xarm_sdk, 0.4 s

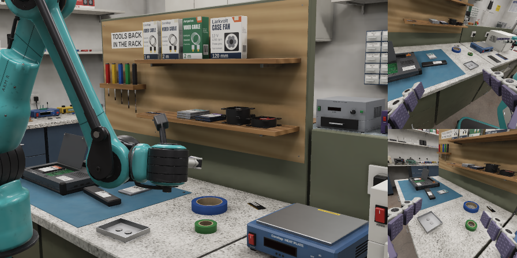R 159 -518 244, 98 11 -18, 9 -99 -13, 116. L 443 110 275, 16 -93 -33, -89 -28 36, 116. Camera -830 -598 471, 99 1 -16, 1 -100 -1
right.set_servo_cartesian([159.0, -517.7, 243.9, -144.6, -77.1, -29.6])
right.set_gripper_position(850)
left.set_servo_cartesian([442.6, 110.1, 275.0, 132.2, -60.9, -28.9])
left.set_gripper_position(850)

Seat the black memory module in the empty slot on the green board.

right.set_servo_cartesian([158.9, -517.4, 201.1, -144.9, -77.1, -29.3])
left.set_servo_cartesian([442.4, 110.4, 231.7, 132.4, -60.9, -29.0])
